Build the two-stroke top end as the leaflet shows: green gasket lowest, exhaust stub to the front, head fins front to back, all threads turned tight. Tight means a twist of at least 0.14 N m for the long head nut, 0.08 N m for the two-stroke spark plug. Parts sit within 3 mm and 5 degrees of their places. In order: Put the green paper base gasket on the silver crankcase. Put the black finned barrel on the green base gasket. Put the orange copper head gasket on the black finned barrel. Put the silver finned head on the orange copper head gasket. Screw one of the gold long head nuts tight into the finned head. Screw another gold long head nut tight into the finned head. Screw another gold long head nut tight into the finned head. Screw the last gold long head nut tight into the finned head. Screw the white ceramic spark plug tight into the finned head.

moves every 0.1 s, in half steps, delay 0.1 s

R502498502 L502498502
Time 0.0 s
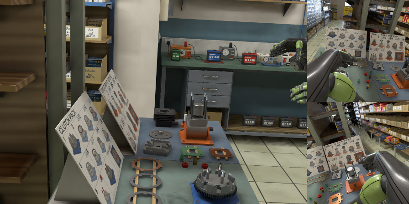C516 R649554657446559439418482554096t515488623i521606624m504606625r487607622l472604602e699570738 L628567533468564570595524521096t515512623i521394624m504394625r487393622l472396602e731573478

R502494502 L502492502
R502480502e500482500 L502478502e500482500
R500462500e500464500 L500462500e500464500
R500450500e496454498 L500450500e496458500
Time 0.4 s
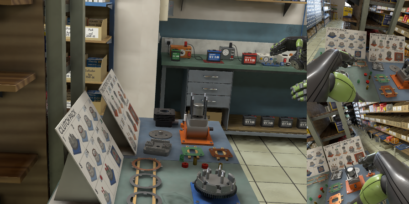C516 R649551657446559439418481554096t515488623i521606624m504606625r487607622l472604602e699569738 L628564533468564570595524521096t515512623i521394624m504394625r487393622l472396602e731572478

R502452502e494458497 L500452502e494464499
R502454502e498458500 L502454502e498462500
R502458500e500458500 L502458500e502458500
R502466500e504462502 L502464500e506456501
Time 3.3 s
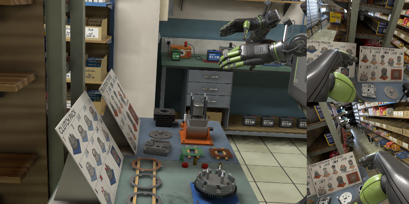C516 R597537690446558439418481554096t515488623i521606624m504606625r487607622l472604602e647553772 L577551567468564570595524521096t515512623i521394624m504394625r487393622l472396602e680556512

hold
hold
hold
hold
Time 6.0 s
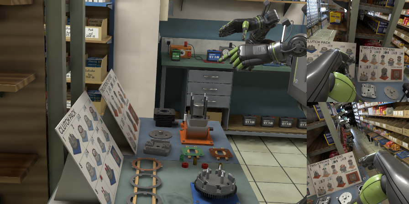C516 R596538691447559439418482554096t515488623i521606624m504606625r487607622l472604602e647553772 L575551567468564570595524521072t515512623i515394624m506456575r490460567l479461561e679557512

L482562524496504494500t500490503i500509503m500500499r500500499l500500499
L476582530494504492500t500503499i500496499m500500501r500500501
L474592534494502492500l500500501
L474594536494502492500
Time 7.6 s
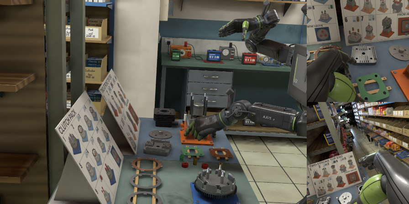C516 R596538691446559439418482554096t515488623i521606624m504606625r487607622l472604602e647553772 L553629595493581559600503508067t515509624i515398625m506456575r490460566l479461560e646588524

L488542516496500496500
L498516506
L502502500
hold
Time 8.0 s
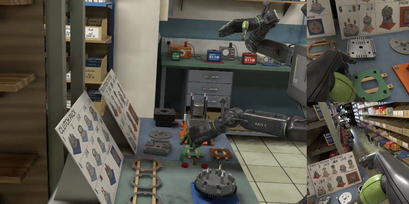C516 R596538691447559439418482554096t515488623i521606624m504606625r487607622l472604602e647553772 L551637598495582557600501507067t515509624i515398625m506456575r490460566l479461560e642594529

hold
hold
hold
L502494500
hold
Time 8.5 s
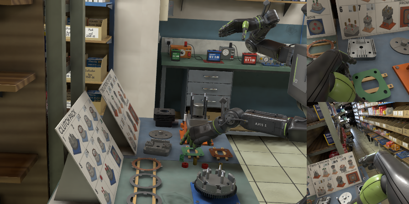C516 R596538691446559439418482554096t515488623i521606624m504606625r487607622l472604602e647553772 L551637597495582557600501507067t515509624i515398625m506456575r490460566l479461560e642594529

hold
hold
L500518504
L498538506500502502500
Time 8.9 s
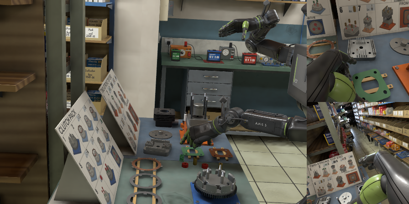C516 R596538691447559439418482554096t515488623i521606624m504606625r487607622l472604602e647553772 L551636597495582557600501507067t515509624i515398625m506456575r490460566l479461560e642594529

L500546506
L500542504
L500534502
L502522502
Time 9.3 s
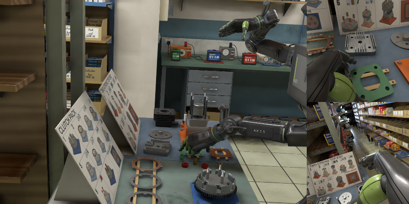C516 R596538691447559439418482554096t515488623i521606624m504606625r487607622l472604602e647553772 L550644598495582557600501506067t515509624i515398625m506456575r490460566l479461560e641598532

L502510500
hold
hold
Lt499492501i500507501
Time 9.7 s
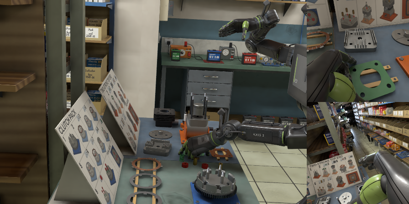C516 R596538691446559439418482554096t515488623i521606624m504606625r487607622l472604602e647553772 L550649599495582557600501506068t516510624i515398625m506456575r490460566l479461560e641599533

hold
Li500506500
Lt499493501i500504500
Lt498494500i499504500
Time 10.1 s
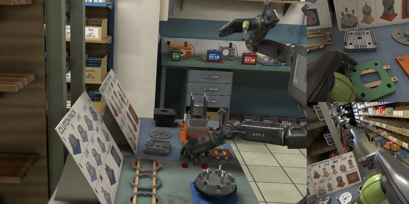C516 R596538691446559439418482554096t515488623i521606624m504606625r487607622l472604602e647553772 L550649599495582557600501506060t517505624i515404626m506456575r490460566l479461560e641599533

Lt498498500i499501500
Lt498495501i500505501m500500499r500500499l500500499
Lt498490502i500510501m500500497r500500497l500500498
Lt498487502i500512501l501500497
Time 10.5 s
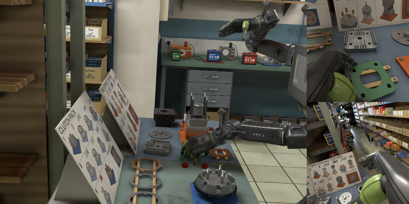C516 R596538691446559439418482554096t515488623i521606624m504606625r487607622l472604602e647553772 L550648599495582557600501506058t517504624i515406625m506456574r490460566l479461559e641599533

Li500510501m500500497r500500497
Lm500500497r500500497l501499497
Lm500500497
Lm500500497r500500497l500500498
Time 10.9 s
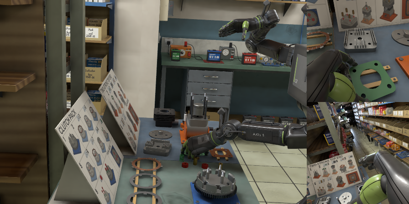C516 R596538691446559439418482554096t515488623i521606624m504606625r487607622l472604602e647553772 L550648599495582557600501506057t517504625i515407626m506456570r490460562l479461556e641599533

Lm500500497l500500498
L502500500m500500497r500500497l500500498
L502494500
L502486500m500500497r499499498l500499498
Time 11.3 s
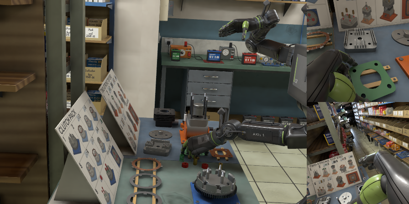C516 R596538691446559439418482554096t515488623i521606624m504606625r487607622l472604602e647553772 L550648599495582557600501506057t517504625i515407626m506456566r491460559l479460553e641599533

L500472500
L502458502
R504498500 L504440510500502500500t502489501i501511501m500499499r500499499l500499499
L506426520e488472492
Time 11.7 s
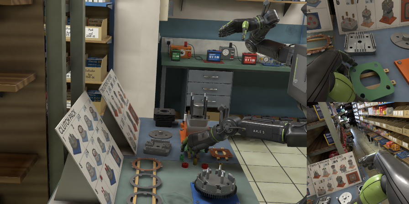C516 R596538691447559439418482554096t515488623i521606624m504606625r487607622l472604602e647553772 L550643599495582557600502506056t515503625i515407626m506456563r490459557l479459551e641597532

L508414528500502500500
L508408530500502500500r500498499
L508406532500504500500
L508404534
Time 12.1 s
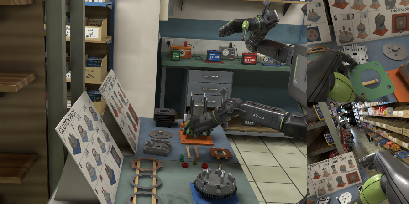C516 R596538691446559439418482554096t515488623i521606624m504606625r487607622l472604602e647553772 L551626604496582557600501505057t516503625i515407626m506455563r490458556l478458551e639592530

L508404532500504500500
L508404532
L510406536500504500500
L512414544
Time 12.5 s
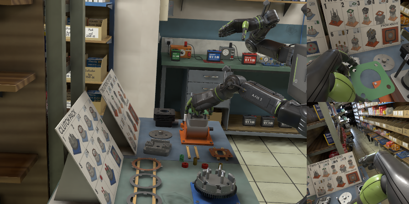C516 R596538691447559439418482554096t515488623i521606624m504606625r487607622l472604602e647553772 L553606611497582557600502503057t516503625i515407626m506455563r490457556l478458551e633586532

L516444564500504500500e456480532
L518474580e456494540
L518492576500502500500e462502540
L514496558500502500500
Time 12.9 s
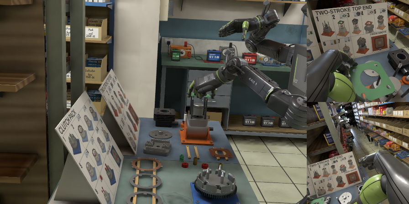C516 R596538691446559439418482554096t515488623i521606624m504606625r487607622l472604602e647553772 L556594624499582557600501501057t516503625i515407626m506455563r490457556l478458551e624583539

L508498530
L504498508
hold
hold
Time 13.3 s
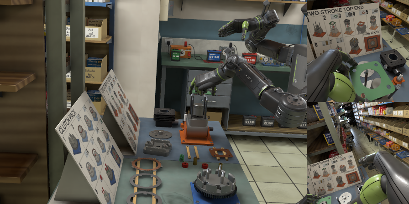C516 R596538691447559439418482554096t515488623i521606624m504606625r487607622l472604602e647553772 L557594633499582557600501500057t516503625i515407626m506455563r490457555l478458551e620583543

hold
hold
L502504514504500498500
L500508530506502498500
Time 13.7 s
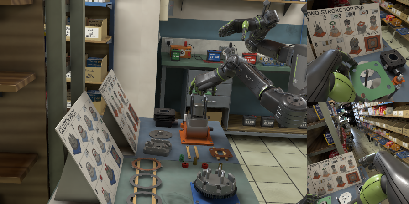C516 R596538691446559439418482554096t515488623i521606624m504606625r487607622l472604602e647553772 L557594633499582557600501500057t516503625i515407626m506455563r490457555l478458551e620583543

L500512538508504498500
L500512534508502496500
L502514524506502498500
L502514512
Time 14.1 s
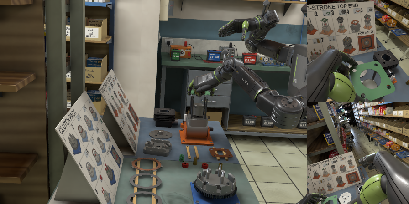C516 R596538691446559439418482554096t515488623i521606624m504606625r487607622l472604602e647553772 L557596640502579561600499498057t516503625i515407626m506455563r490457555l478458551e618586547

L500510502502500500500
L500506498
L502502498
L504500498
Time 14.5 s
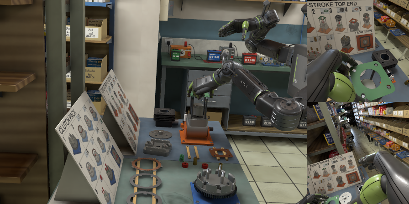C516 R596538691447559439418482554096t515488623i521606624m504606625r487607622l472604602e647553772 L557599641503578563600498497057t516503625i515407626m506455563r490457555l478458551e618588548

L506500498
L506500500
L502500502
L500500502
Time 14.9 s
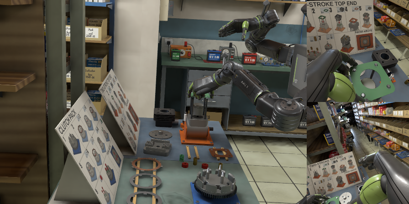C516 R596538691446559439418482554096t515488623i521606624m504606625r487607622l472604602e647553772 L557599641503578563600499498057t516503625i515407626m506455563r490457555l478458551e618588548

L500500500t502489501i500511500
L500500498
L502502496
L504502498
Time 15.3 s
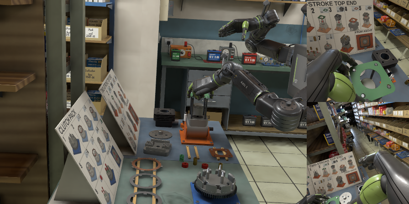C516 R596538691446559439418482554096t515488623i521606624m504606625r487607622l472604602e647553772 L557600642503578562600499497057t517503624i515408625m506455563r490457555l478458551e618588548

L504504498
L502506498t500488501i500509501
hold
hold
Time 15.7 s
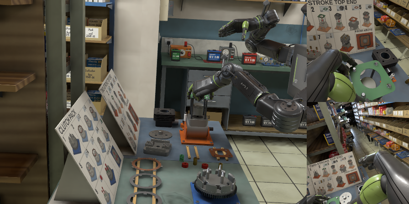C516 R596538691447559439418482554096t515488623i521606624m504606625r487607622l472604602e647553772 L557601641503578563600499497057t518503624i515407625m506455563r490457556l478458551e619589548

hold
hold
R502498498 Lt499489501i501511501
L502498498
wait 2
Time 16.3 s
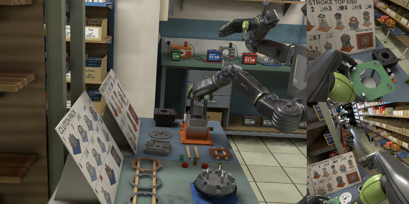C516 R596538691446559439418482554096t515488623i521606624m504606625r487607622l472604602e647553772 L557601641503578563600499497056t517502624i515407625m506455563r490457555l478458551e619589548

L504512498
L504526498
L502534498
L502534498
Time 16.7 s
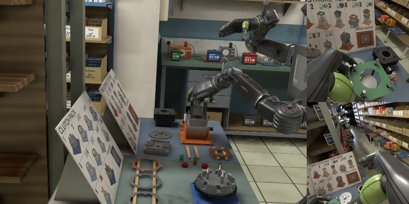C516 R596538691447559439418482554096t515488623i521606624m504606625r487607622l472604602e646553772 L557605641503578562600499497056t517502624i515407625m506455563r490457555l478458551e620591548

L502534498
L502534498
L502534498
L502534498e508510498
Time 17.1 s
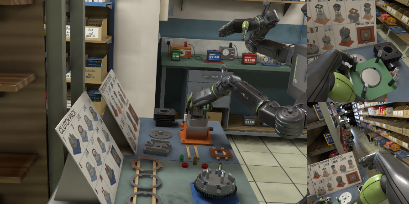C516 R596538691446559439418482554096t515488623i521606624m504606625r487607622l472604602e647553772 L557613641503578562600499497056t517502624i515407625m506455563r490457555l478458551e622594548

L502534498
L502532498
L504528500
L502518498
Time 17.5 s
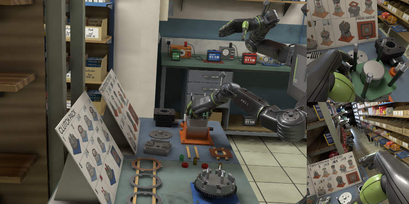C516 R596538691447559439418482554096t515488623i521606624m504606625r487607622l472604602e647553772 L557620641503578562600498497056t517502624i515407625m506455563r490457555l478458551e624597548

L502510498
hold
hold
hold
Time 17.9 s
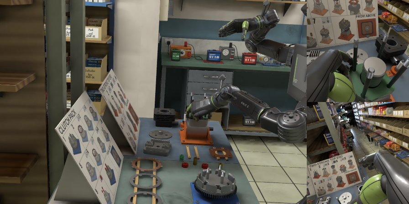C516 R596538691447559439418482554096t515488623i521606624m504606625r487607622l472604602e647553772 L557623641503578562600499497056t516502624i515407625m506455563r490457555l478458551e624598548

hold
hold
hold
L502496500
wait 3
Lt500495501i500506501
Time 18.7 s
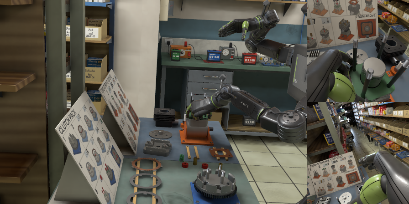C516 R596538691446559439418482554096t515488623i521606624m504606625r487607622l472604602e647553772 L557623641503578562600499497056t516502624i515407625m506455563r490457555l478458551e624598548

Lt500499500i500501500
Lt500502500i500498500
Lt500504500i500496500
Lt500507499i500491499m500501503r500501502l500501501
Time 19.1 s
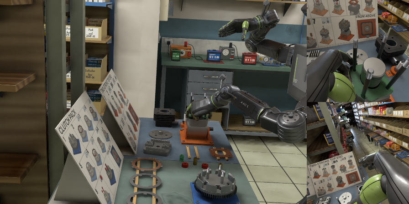C516 R596538691446559439418482554096t515488623i521606624m504606625r487607622l472604602e647553772 L557623641503578562600499497059t516504624i515405625m506455563r490457555l478458551e624598548

Lt499504499i500493499m500501507r500504504l501502505
Lt499501500i500497500m500502507r500501505l500501504
Lm500500506r500501503l500501503
Lm500500504r500499504l500501504
